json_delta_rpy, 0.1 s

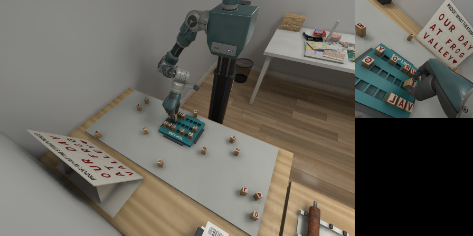R 442 -95 906, 0 0 -100, 100 -2 0, 8, tips 15 29 124, 16 59 126, 7 45 62, -10 42 56, -22 42 51. Base. Camera 949 267 1572, -56 -38 -74, -52 85 -4

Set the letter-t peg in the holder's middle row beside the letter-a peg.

{"arm": {"position": {"x": -0.5, "y": -0.4, "z": -0.5}, "grip": 0.00}}
